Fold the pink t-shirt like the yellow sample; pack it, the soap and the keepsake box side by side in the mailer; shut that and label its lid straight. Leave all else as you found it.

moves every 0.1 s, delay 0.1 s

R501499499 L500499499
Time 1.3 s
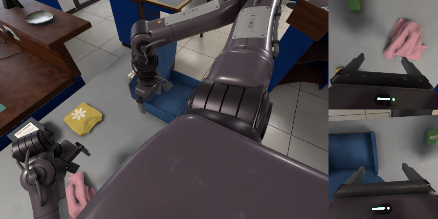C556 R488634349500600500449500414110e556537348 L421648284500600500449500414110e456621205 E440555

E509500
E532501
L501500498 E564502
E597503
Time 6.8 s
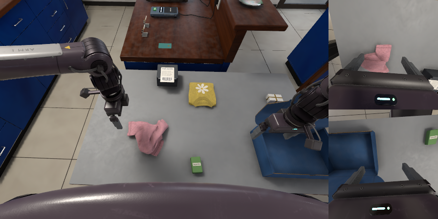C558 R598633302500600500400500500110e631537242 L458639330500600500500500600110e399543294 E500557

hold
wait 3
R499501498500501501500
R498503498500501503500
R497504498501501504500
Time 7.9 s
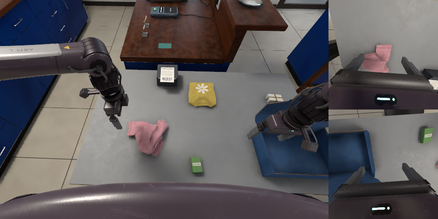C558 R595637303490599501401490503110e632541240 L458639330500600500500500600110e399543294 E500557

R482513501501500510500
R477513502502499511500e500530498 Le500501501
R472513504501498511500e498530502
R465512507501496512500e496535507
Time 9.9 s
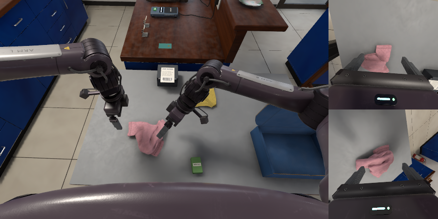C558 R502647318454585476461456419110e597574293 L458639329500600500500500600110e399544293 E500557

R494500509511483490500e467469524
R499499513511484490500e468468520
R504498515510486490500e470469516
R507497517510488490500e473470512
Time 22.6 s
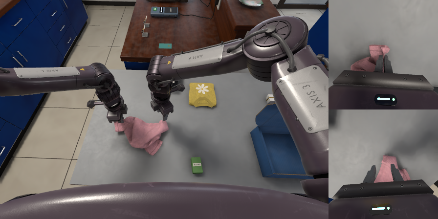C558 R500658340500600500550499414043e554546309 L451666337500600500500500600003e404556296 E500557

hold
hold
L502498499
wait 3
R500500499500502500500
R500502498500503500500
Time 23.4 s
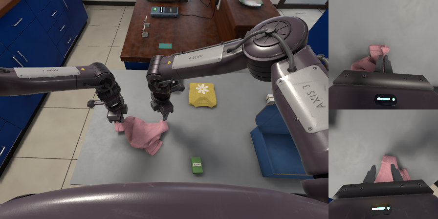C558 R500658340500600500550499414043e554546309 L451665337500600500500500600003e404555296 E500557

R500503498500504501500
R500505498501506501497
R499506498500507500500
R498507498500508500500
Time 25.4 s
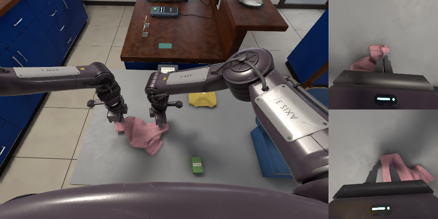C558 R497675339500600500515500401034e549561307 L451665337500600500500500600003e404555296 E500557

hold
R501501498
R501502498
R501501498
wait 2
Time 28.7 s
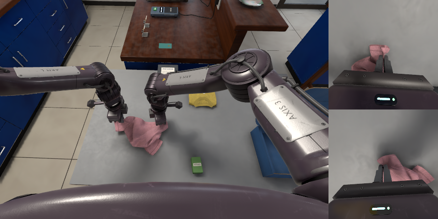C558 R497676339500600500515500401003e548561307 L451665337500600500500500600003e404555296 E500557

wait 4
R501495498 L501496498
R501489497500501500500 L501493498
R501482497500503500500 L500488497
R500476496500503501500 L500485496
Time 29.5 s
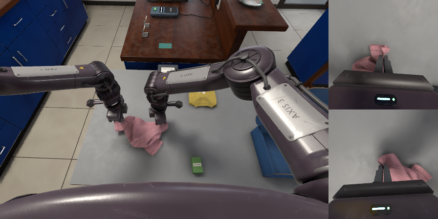C558 R497673338500600500514500401003e549560307 L451663336500600500500500600003e403555296 E500557

R500471495500503500500 L500481496e498489500
R500468494500504500500e505481503 L500479496
R500467493500504500500 L500479495
R500467494500504500500 L500479495
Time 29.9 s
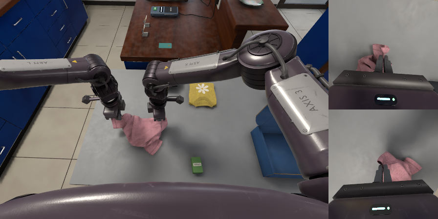C558 R496660336500600500509500400003e553553308 L451655335500600500500500600003e401550294 E500557

R500469492500503500500 L500478493
R500469491500502500500 L500475492
R500469489500502500500 L500473490
R501469487 L500471488
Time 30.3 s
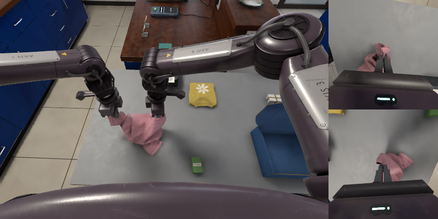C558 R496646333500600500505500400003e558545309 L450645332500600500500500600003e398546292 E500557

R501470486500501500500 L500470487e494487493
R501470486 L501470487e496479493
R501470486500501500500e504482497 L501471487e498477493
R501469486e502477495 L500470487e498477492
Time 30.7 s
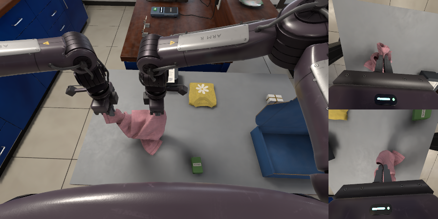C558 R496633328500600500503500400003e562538308 L450632327500600500500500600003e394539288 E500557

R501469486499501500500e501473494 L500470487e498477491
R500470486499502500500e500471492 L500471486e499477490
R500470486e500472491 L500471487e498481489
R501470485500501500500e502478491 L501471487e498482489
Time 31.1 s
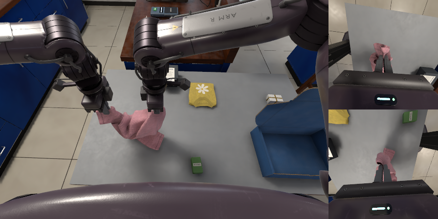C558 R495620322500600500501500400003e563526305 L450620322500600500500500600003e392528283 E500557

R501473487e503484493 L501473488e500481489
R501477489500501500500e501484493 L501477490e500485491
R501483492e499485493 L501483493e500490493
R501488495e499488494 L501488495e501492495
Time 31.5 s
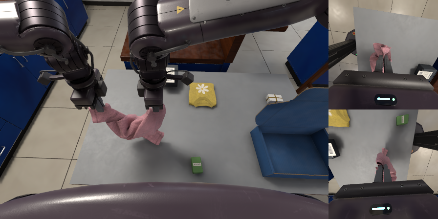C558 R495609318500600500500500400003e564517301 L450609318500600500500500600003e391521277 E500557

R501494497e499494497 L500493497e501495498
R501497498
hold
hold
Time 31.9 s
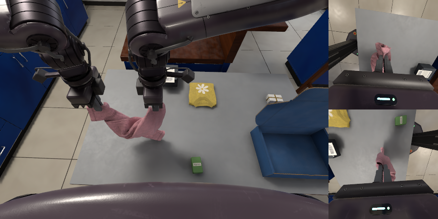C558 R495606317500600500500500400003e565513300 L449606317500600500500500600003e391519275 E500557

hold
hold
hold
hold
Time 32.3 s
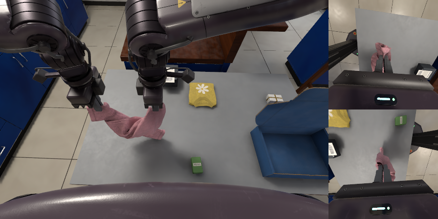C558 R495606317500600500500500400003e565513299 L449606317500600500500500600003e391519275 E500557

hold
hold
hold
hold
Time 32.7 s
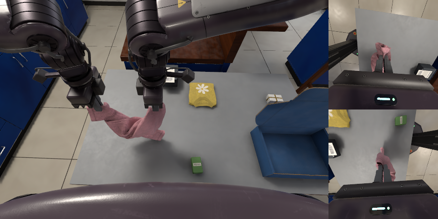C558 R495606317500600500500500400003e565513299 L449606317500600500500500600003e391519275 E500557

hold
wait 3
R501503499 L502496499
R501508499 L504492500
R501512499 L505488501e506490500
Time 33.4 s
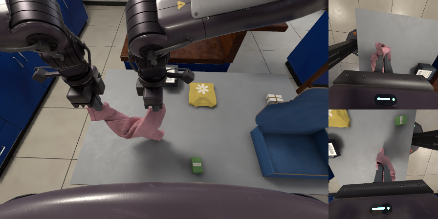C558 R495607317500600500500500400003e564514300 L450606317500600500500500600003e391518275 E500557

R502516500 L506484502e509484499
R503519500 L507480502e509484499
R503519500500500500524 L508478503e509487500
R504518500 L508477503e510485498
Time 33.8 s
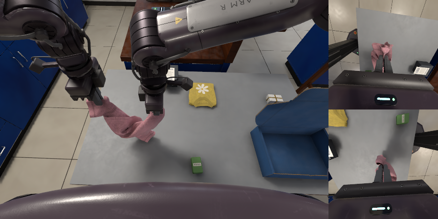C558 R496615317500600500500500400003e564517302 L452599318500600500500500600003e394513275 E500557

R505515500500500501540 L508477502e512482496
R508513500500500501540 L508478502e511484497
R511510500501500502540 L508480501e509489500
R513507501501500503529 L507483501e509490500
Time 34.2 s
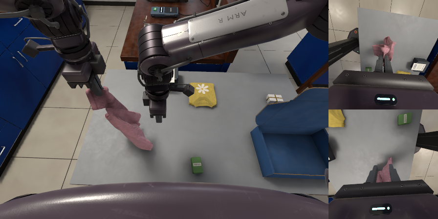C558 R498622318499600500500500400040e565521303 L455589320500600500500500600003e398506273 E500557

R516505501500500504516 L506486501e509490499
R519502501500500506500 L505489501e508492499
R521500502500500507500 L505491500
R523499502500500508500 L505492499
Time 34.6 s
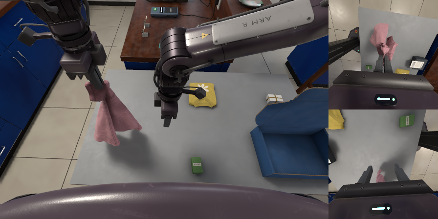C558 R504624318493600500500500400063e575523302 L457584321500600500500500600003e401502271 E500557

R523499502500500508504 L504492500
R523499501500500508500 L504492500
R523499501500500508500 L503492500e507493499
R522500502500500507500 L503493499e507493498
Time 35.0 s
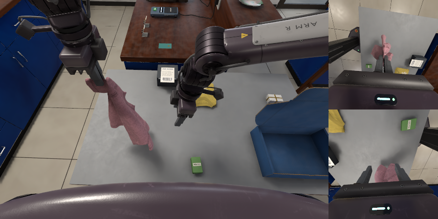C558 R515624320480598500500500400067e591525297 L458580321500600500500500600003e402500271 E500557

R522499502500500507500 L503493499
R520499502500500507500e526505482 L503493500
R517499502500500506503 L503494500
R512499500500500504500 L501496499
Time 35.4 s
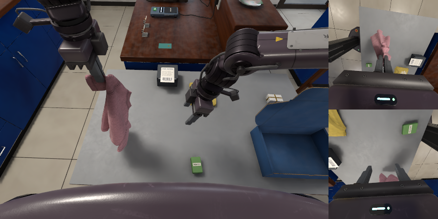C558 R523624321470596500500500400067e605528289 L459577322500600500500500600003e404498270 E500557

R508499500500500503500 L500497499
R504499499
hold
hold
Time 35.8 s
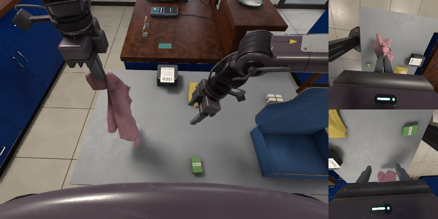C558 R527623321466594500500500400070e610530284 L460576322500600500500500600003e405497270 E500557

hold
hold
hold
hold
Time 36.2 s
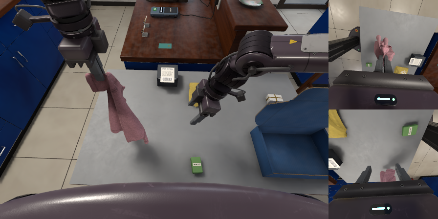C558 R527623321466594500500500400070e610530284 L460576322500600500500500600003e405497270 E500557

hold
R499499500
L499500498
hold
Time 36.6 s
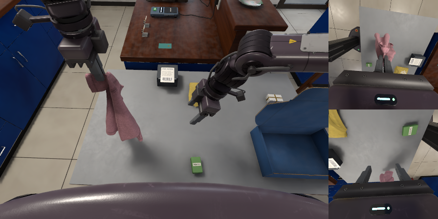C558 R527623322466594500500500400070e610530284 L460576322500600500500500600003e405497270 E500557

hold
hold
hold
hold
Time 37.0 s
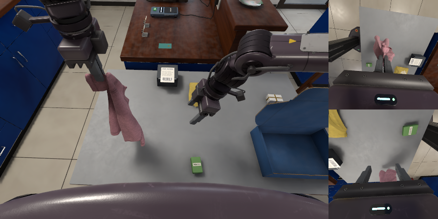C558 R527623322466594500500500400070e610530284 L459577322500600500500500600003e404498270 E500557

L500499499
hold
hold
hold
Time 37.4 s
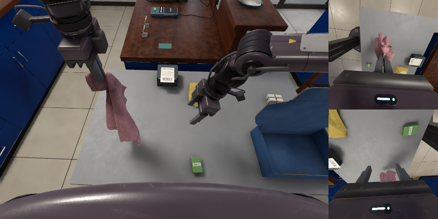C558 R527623322466594500500500400070e610530284 L460576322500600500500500600003e405498270 E500557

hold
hold
hold
hold
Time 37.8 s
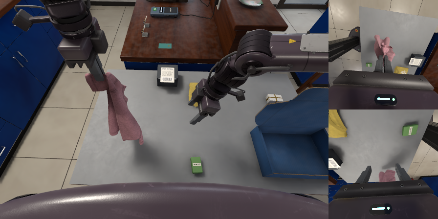C558 R527623322466594500500500400070e610530284 L460576322500600500500500600003e405498270 E500557

hold
hold
hold
hold
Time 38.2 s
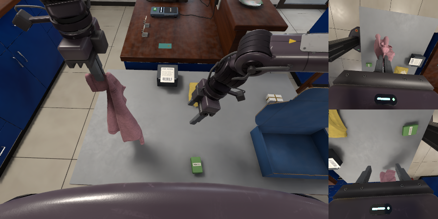C558 R527623322466594500500500400070e610530284 L460576322500600500500500600003e405498270 E500557

hold
hold
hold
hold
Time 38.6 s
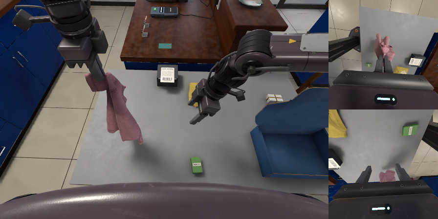C558 R527623322466594500500500400070e610530284 L460576322500600500500500600003e405498270 E500557

hold
hold
hold
hold
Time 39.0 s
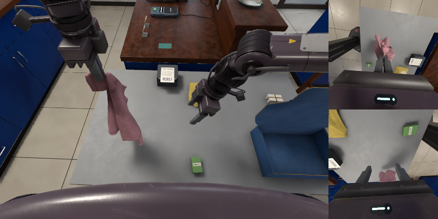C558 R527623322466594500500500400070e610530284 L460576322500600500500500600003e405498270 E500557

hold
hold
hold
hold
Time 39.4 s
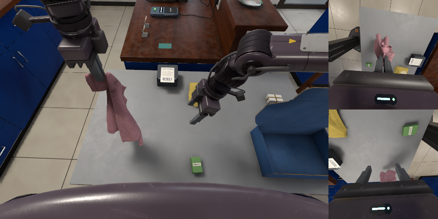C558 R527623322466594500500500400070e610530284 L460576322500600500500500600003e405498270 E500557

hold
R499500498500500501500 L500499499500502500500
R497501498500500502500 L501499499500504500500
R496502498500500503500 L503499500500507500500
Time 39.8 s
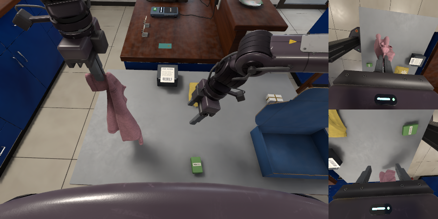C558 R527623322465594500500500400070e610530284 L460576322500600500502500600003e405498270 E500557

R495503498500500503500 L504499501501509500500
R494504497500500504500 L504498501501511500500
R493504497501500505497 L504498501500513500500
R493504497500500505497 L504498502500514500500
